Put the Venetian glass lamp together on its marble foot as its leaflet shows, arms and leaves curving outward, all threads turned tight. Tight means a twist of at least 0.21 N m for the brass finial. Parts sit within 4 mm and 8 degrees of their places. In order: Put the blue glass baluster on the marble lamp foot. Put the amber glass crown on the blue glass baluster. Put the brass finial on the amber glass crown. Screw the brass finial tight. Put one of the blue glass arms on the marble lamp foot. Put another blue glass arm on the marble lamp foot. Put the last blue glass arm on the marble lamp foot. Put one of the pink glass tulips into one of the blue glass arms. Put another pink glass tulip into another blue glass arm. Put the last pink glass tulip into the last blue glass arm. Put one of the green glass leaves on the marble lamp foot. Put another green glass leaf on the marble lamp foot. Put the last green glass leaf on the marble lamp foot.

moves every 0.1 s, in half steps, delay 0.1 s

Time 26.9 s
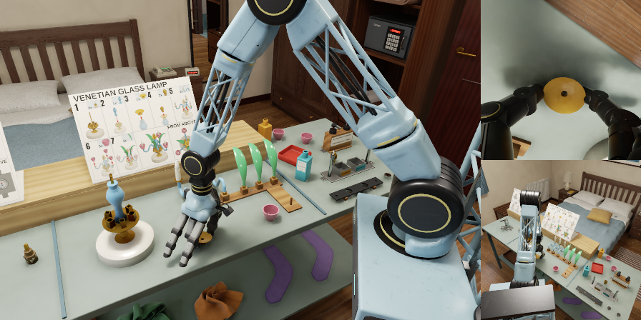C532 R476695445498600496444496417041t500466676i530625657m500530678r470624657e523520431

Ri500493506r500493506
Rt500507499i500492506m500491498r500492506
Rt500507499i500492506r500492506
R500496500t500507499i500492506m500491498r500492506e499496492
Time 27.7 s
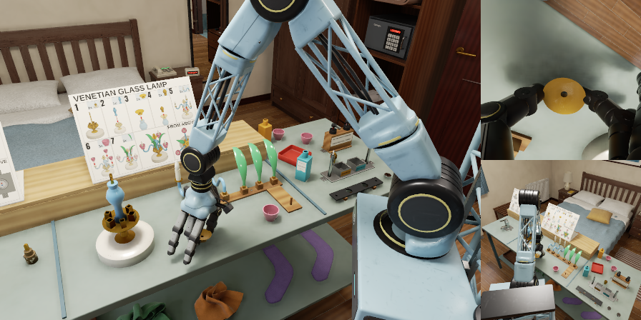C532 R476692445498600496444496417038t500467675i530607670m500529677r470608670e525517429

R467398499504498497500
R449388497506498497500i500496502r500496502
R433386496507500495500i500495502r500496502
R424390495509500495500
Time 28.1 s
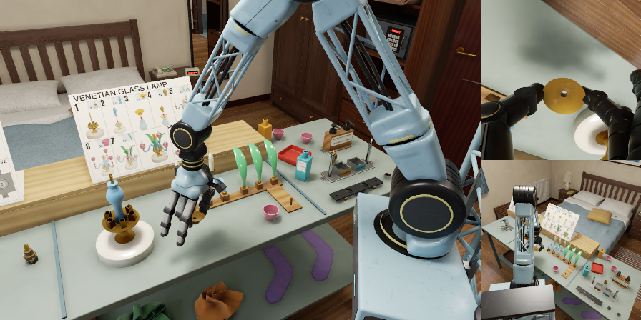C532 R469670444498600498445498417038t500467675i530600674m500528678r470599675e535508420

R416394494509498495500
R412400495507498495500i500498501
R406404495507500495500
R400408494508500497500e470514474
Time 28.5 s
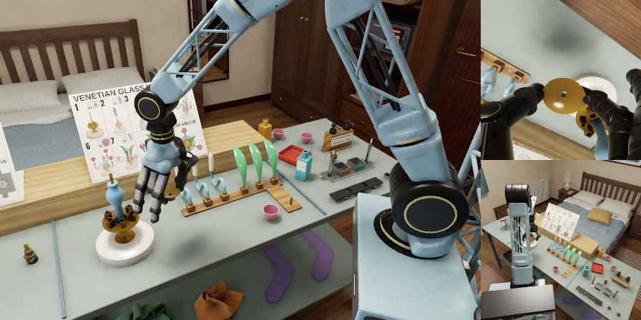C532 R453648443502600504445504416038t500467675i530596676m500528678r470595676e537505412

R398414493508500497500
R400422494508500497500
R409436497508498497500
R419450496506498497500
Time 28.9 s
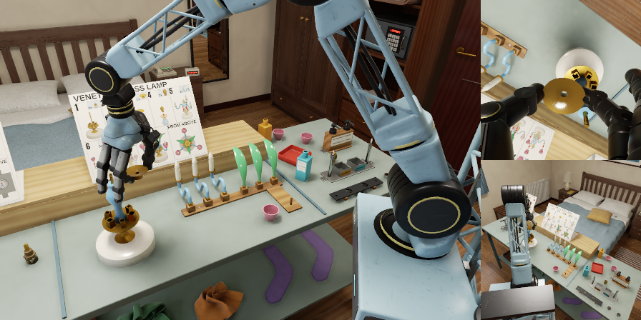C532 R433629442504599509446510417038t500467675i530595676m500528678r470595676e530508408

R435470495
R451492497502500500500
R474514500
R490524499
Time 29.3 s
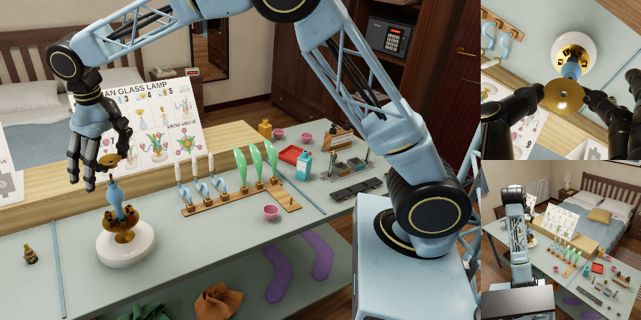C532 R419622441506599512446513417038t500467675i530595676m500528678r470595676e521515408

R498520500
hold
hold
hold
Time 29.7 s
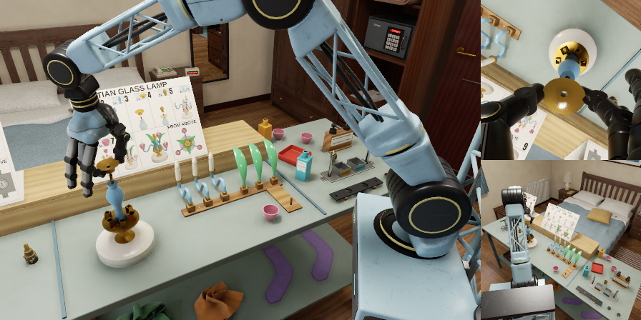C532 R417626441506599512446513417038t500467675i530595676m500528678r470595676e519516408

R502504500498500502500
R502508502496500503500
R502508502
R500506500496500501500
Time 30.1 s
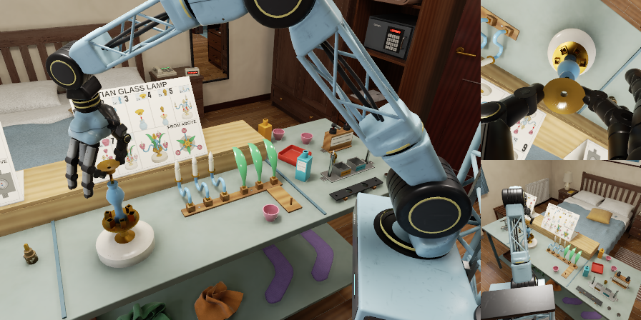C532 R418627441505599511446512416038t500467675i530595676m500528678r470595676e520516409

R500508498
R502510500
R502512502
R500512502
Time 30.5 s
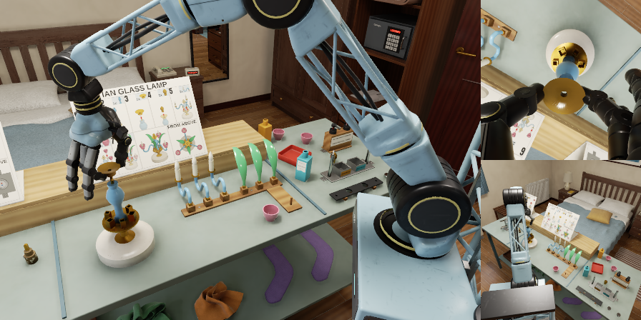C532 R418629441505599509446510416038t500467675i530595676m500528678r470595676e519516409

hold
hold
hold
R500512500
R500526500
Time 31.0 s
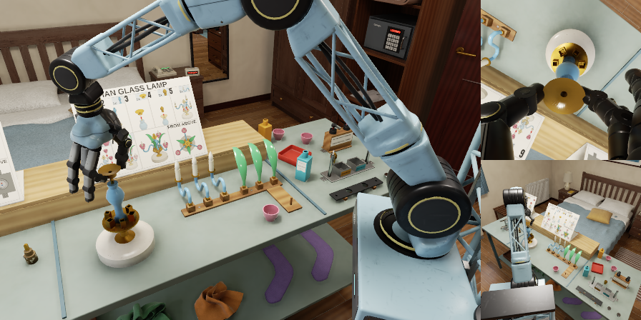C532 R418630441505599509446510416038t500467675i530595676m500528678r470595676e519517410

R500530500
R500526500502500502500
hold
R500506498
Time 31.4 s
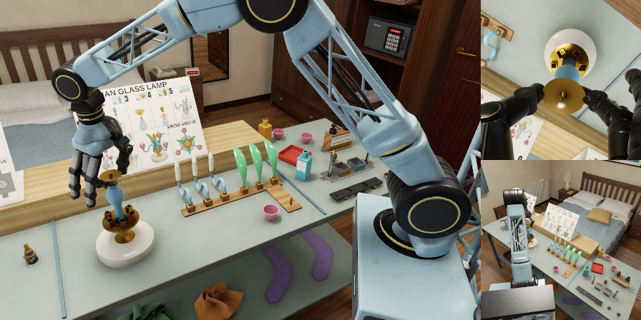C532 R418636441504599510446511416038t500467675i530595676m500528678r470595676e517518410

hold
R502500500
Rt500505499m500492498
Rt500502500m500497500
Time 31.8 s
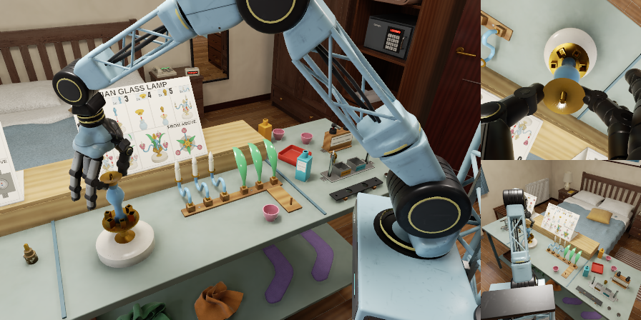C532 R418636441504599510446511416038t500467675i530595676m500528678r470595676e517518410

Rt500499500m500501500
hold
Rt500499500m500501500
Rt500499500
Rt500497500m500503500
Rt500493500i500510495m500509500r500510495
R500498500t500490500i500518490m500512500r500517491
R500492500t500488500i500522486m500512500r500518489
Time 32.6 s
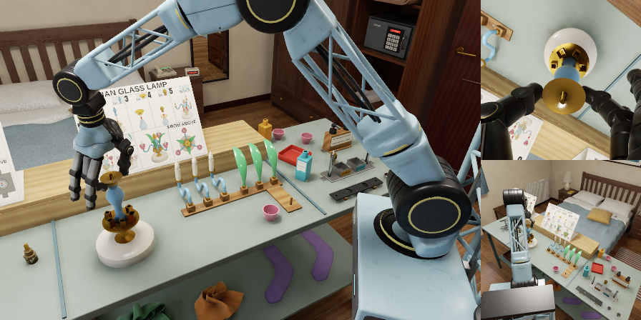C532 R418636441504599510446511416051t500462676i530600674m500536678r470601674e517518409

R500482500i500516489m500509500r500513491
R500468500i500512491r500510492
R500460500i500507494r500510492
R500466500i500504496
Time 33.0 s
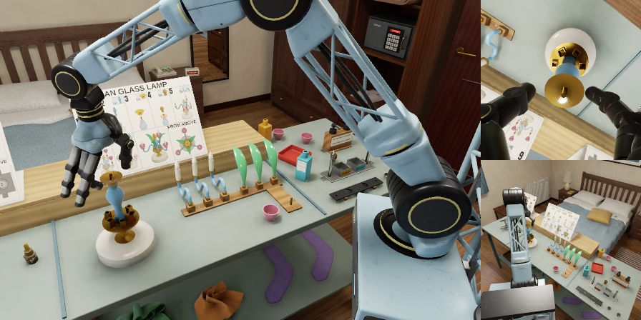C532 R418632441504599510446511416071t500452676i530622660m500546678r470618662e518517409

R500478502i500502498r500504496
R500490502
Rr500502498
hold
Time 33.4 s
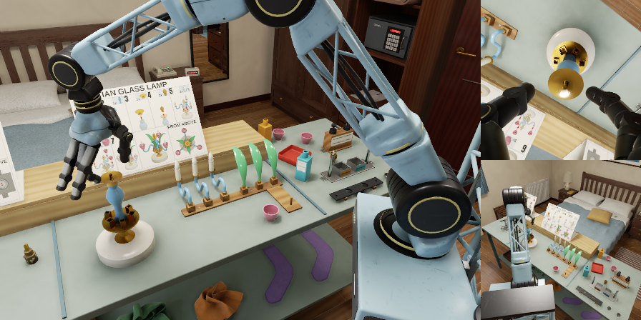C532 R418628441504599510446511416071t500451676i530624657m500546678r470621660e520516409

hold
R510488501t500504500m500497500r500503497
R526476500t500507500m500493500
R554478510t500510500m500490500
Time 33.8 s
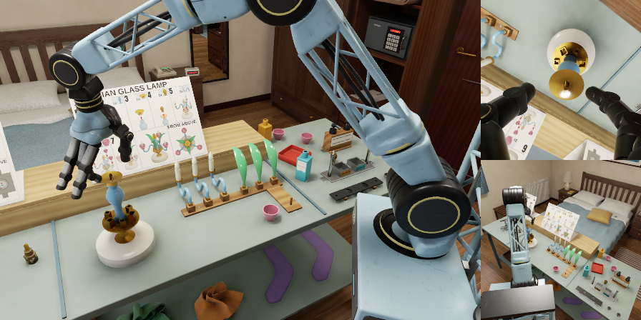C532 R418627441504599510446511416071t500452676i530624657m500546678r470623659e521515409

R580490525500502500500t500502500m500499500
R603502540498504500500t500504499i500498502m500495499r500502498
R616506550498504500500t500501500i500501500m500498500r500503497
R623510555498506500500t500505500m500495500
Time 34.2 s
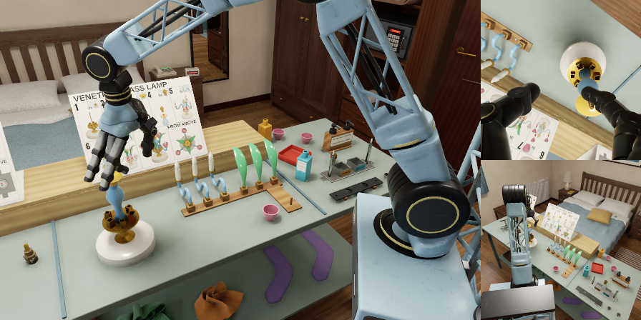C532 R437625447503599510445510417056t500459675i530624658m500538678r470621661e532507409

R621514557498508500500m500496500
R618516560498508500500t500501500m500500501
R616516564498508500500t500503500i500499500m500495500r500503497
R617516566498508500500t500501500i500501499m500499500r500504496
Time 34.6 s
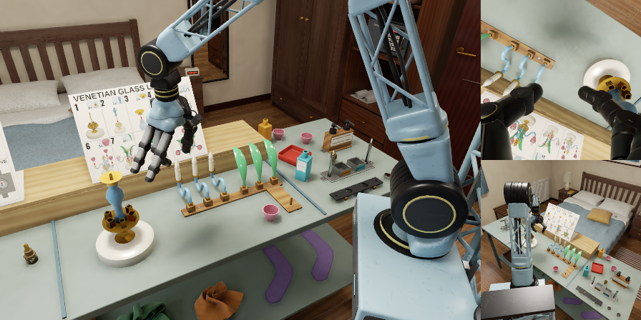C532 R462628459502600509441508420050t500462676i530624658m500536678r470620661e548499412

R616518564498508500500t500502500m500497499
R614520564498508500500m500501500r500503497
R615520566498508500500m500501500
R613520568498508500500r500503497
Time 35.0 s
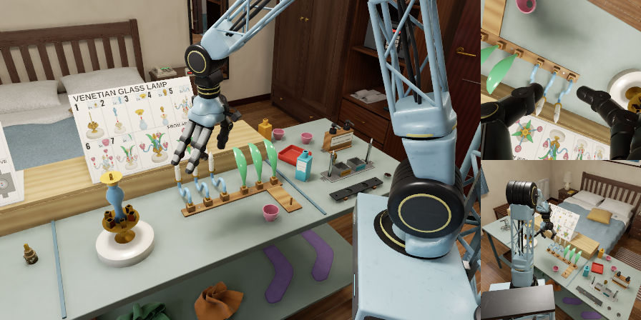C532 R486632473502600507436506423046t500464676i530623659m500533678r470619662e560494414

R613520568498510498500r500506494
R611522571498510500500r500507494
R611522571498508500500
R611522571500508500500r500505496
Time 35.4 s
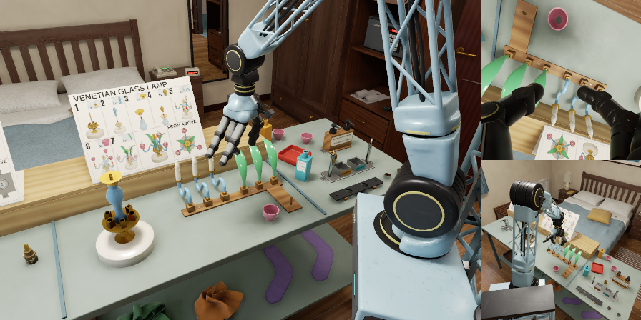C532 R510636488501600505431504428046t500464676i530623659m500534678r470621661e568493418

R609524571500508500500r500503497
R610526573500508500500e509506531
R610524573498508500500r500501499
R608524573498508500500
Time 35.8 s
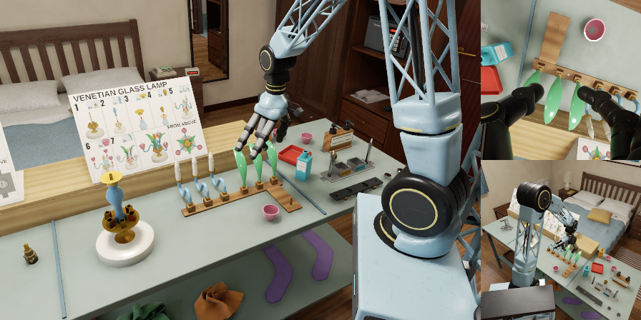C532 R533642503501600504427503431046t500464676i530623659m500534678r470625657e571493424

R608526575500508500500
R608528577500508500500
R608530575498508500500
R604530576498510500500
